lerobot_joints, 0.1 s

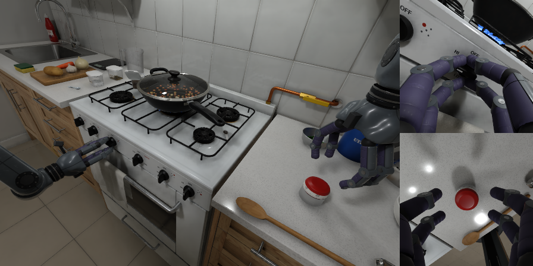R joints 105 53 -109 63 -79 88 -38, 712 -401 1034, 0 0 -100, -69 -72 0, 79, tips 22 -49 176, 22 49 176, -22 49 176, -22 -49 176. L joints 48 78 -112 126 113 75 72, 520 330 838, 100 0 0, 0 -85 52, 0, tips 22 8 176, 22 -8 175, -22 -10 176, -22 6 175. Torso joints 647. Camera 224 -290 1352, 69 43 -58, 57 -82 8
{"right_j1.pos": 105.2, "right_j2.pos": 53.5, "right_j3.pos": -109.3, "right_j4.pos": 63.5, "right_j5.pos": -78.7, "right_j6.pos": 87.8, "right_j7.pos": -37.8, "right_grip.pos": 52, "right_thumb_x.pos": 22.1, "right_thumb_y.pos": -49.1, "right_thumb_z.pos": 175.9, "right_index_x.pos": 22.1, "right_index_y.pos": 49.2, "right_index_z.pos": 175.9, "right_middle_x.pos": -22.1, "right_middle_y.pos": 49.2, "right_middle_z.pos": 175.9, "right_ring_x.pos": -22.1, "right_ring_y.pos": -49.2, "right_ring_z.pos": 175.9, "left_j1.pos": 48.1, "left_j2.pos": 78.3, "left_j3.pos": -112.3, "left_j4.pos": 126.2, "left_j5.pos": 112.6, "left_j6.pos": 75.3, "left_j7.pos": 72.5, "left_grip.pos": 0, "left_thumb_x.pos": 22.1, "left_thumb_y.pos": 7.6, "left_thumb_z.pos": 175.6, "left_index_x.pos": 22.1, "left_index_y.pos": -8.4, "left_index_z.pos": 175.2, "left_middle_x.pos": -22.1, "left_middle_y.pos": -10.0, "left_middle_z.pos": 175.7, "left_ring_x.pos": -22.1, "left_ring_y.pos": 5.8, "left_ring_z.pos": 175.2, "t1.pos": 646.8}

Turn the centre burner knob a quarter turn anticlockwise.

{"right_j1.pos": 104.1, "right_j2.pos": 53.4, "right_j3.pos": -109.4, "right_j4.pos": 63.7, "right_j5.pos": -79.2, "right_j6.pos": 86.6, "right_j7.pos": -38.0, "right_grip.pos": 53, "right_thumb_x.pos": 22.1, "right_thumb_y.pos": -49.1, "right_thumb_z.pos": 176.0, "right_index_x.pos": 22.1, "right_index_y.pos": 50.0, "right_index_z.pos": 175.7, "right_middle_x.pos": -22.1, "right_middle_y.pos": 50.0, "right_middle_z.pos": 175.7, "right_ring_x.pos": -22.1, "right_ring_y.pos": -50.0, "right_ring_z.pos": 175.7, "left_j1.pos": 47.8, "left_j2.pos": 78.6, "left_j3.pos": -112.4, "left_j4.pos": 126.4, "left_j5.pos": 112.0, "left_j6.pos": 75.7, "left_j7.pos": 68.6, "left_grip.pos": 0, "left_thumb_x.pos": 22.1, "left_thumb_y.pos": 5.2, "left_thumb_z.pos": 174.6, "left_index_x.pos": 22.1, "left_index_y.pos": -7.2, "left_index_z.pos": 174.3, "left_middle_x.pos": -22.1, "left_middle_y.pos": -7.0, "left_middle_z.pos": 173.7, "left_ring_x.pos": -22.1, "left_ring_y.pos": 3.8, "left_ring_z.pos": 174.2, "t1.pos": 646.7}
